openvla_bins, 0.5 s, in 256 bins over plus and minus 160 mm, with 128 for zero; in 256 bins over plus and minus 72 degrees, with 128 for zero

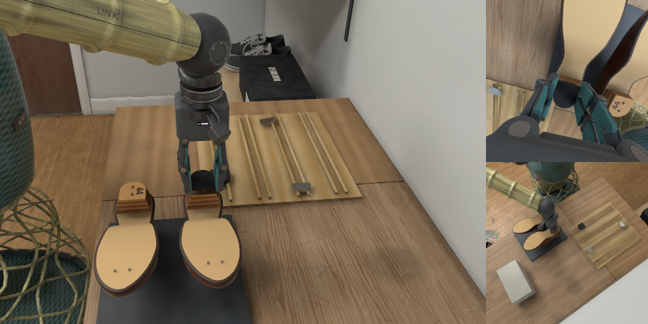R -68 22 811, -3 82 57, -99 6 -14, 40. Base. Camera 655, 3 -82 -58

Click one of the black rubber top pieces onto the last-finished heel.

127 133 132 128 128 128 71 128 128 128
